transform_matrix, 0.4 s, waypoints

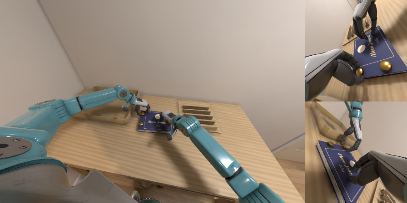R 516 157 46, 18 24 -95, 56 77 30, 20, tips 15 30 124, 21 65 126, 4 65 125. L 520 313 41, 0 1 -100, -76 65 1, 31, tips 15 -24 124, 24 -70 126, 7 -70 125. Base. Head 28 42. Camera 144 38 560, 66 35 -67, 47 -88 0
right matrix: -0.807 0.563 0.178 0.516 0.590 0.769 0.245 0.157 0.001 0.303 -0.953 0.046; gripper: 0.020; thumb: 0.015 0.030 0.124; index: 0.021 0.065 0.126; middle: 0.004 0.065 0.125
left matrix: -0.650 -0.760 -0.003 0.520 -0.760 0.650 0.009 0.313 -0.005 0.008 -1.000 0.041; gripper: 0.031; thumb: 0.015 -0.024 0.124; index: 0.024 -0.070 0.126; middle: 0.007 -0.070 0.125
base: 0.000 0.000 0.000
head: 0.487 0.732

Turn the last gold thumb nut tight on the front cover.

right matrix: -0.804 0.569 0.172 0.515 0.595 0.769 0.233 0.154 0.001 0.290 -0.957 0.026; gripper: 0.036; thumb: 0.016 0.013 0.127
left matrix: -0.137 -0.991 0.004 0.522 -0.991 0.137 0.003 0.313 -0.003 -0.004 -1.000 0.040; gripper: 0.030; thumb: 0.015 -0.025 0.124; index: 0.024 -0.069 0.126; middle: 0.007 -0.069 0.125
head: 0.485 0.733
